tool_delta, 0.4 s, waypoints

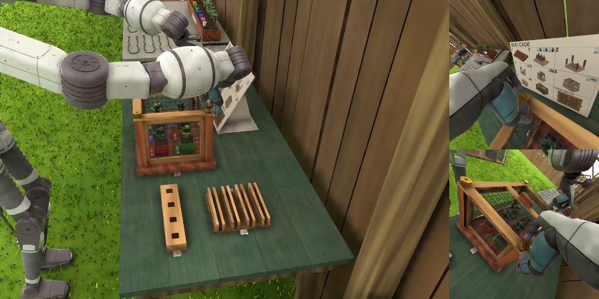R -28 689 1214, 1 100 3, -53 -2 85, 17, tips 24 32 133, 25 84 135, 9 54 92. L -107 689 1559, 2 100 -2, -37 -1 -93, 17, tips 24 -32 133, 25 -84 135, 9 -54 93. Base. Camera 939, 2 58 82, 100 -3 0

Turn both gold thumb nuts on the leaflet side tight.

R501503501500503474492t500504500i500492499m500500500 L499502502501498474494t501500500i501509500m500500500 B500500500
